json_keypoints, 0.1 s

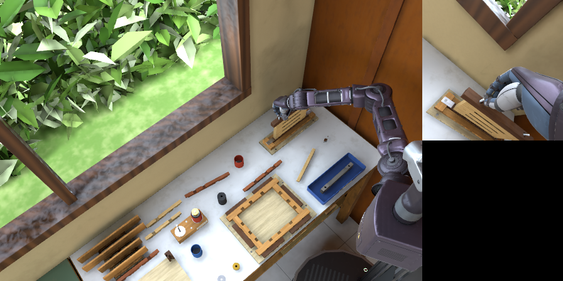R 501 -461 1032, -2 -1 -100, 86 -51 -2, 6, tips 12 33 105, 18 50 104, 4 52 103, -8 34 55, -18 32 50. Base. Camera 287 491 2397, 27 -46 -85, -92 -37 -10
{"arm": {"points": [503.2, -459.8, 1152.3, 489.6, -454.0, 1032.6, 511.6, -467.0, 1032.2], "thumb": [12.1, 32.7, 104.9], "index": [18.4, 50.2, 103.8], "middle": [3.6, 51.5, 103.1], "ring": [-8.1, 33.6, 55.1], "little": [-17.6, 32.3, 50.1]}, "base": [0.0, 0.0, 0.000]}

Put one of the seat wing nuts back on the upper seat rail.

{"arm": {"points": [507.6, -456.3, 1146.8, 492.9, -453.0, 1027.4, 510.1, -463.2, 1026.6], "thumb": [12.6, 45.3, 100.6], "index": [17.8, 45.9, 102.2], "middle": [4.0, 45.9, 100.6], "little": [-18.1, 32.4, 49.4]}}
